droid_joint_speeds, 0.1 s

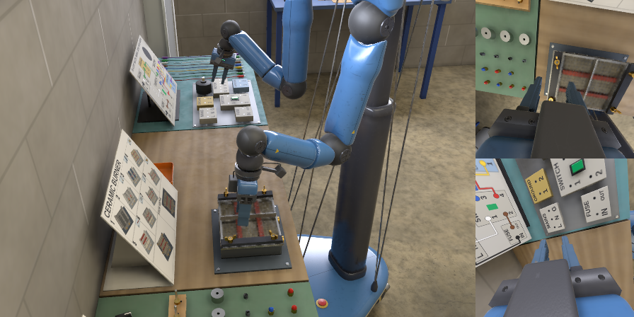R joints 55 -8 134 0 -109 62, 272 -487 1023, 17 -24 -95, -87 41 -26, 29. L joints 13 8 114 0 -113 -32, 479 309 998, 14 4 -99, -32 -95 -8, 50. Torso joints 776. Base. Camera 826 1230 1841, -29 -78 -56, -93 36 -2

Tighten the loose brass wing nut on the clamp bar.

[-0.02, 0.00, -0.01, -0.01, 0.00, 0.01, 0.69, 0.19, -0.46, 0.98, 0.02, 0.03, -0.18, 0.47, 0.000, 0.000, 0.000, 0.00]
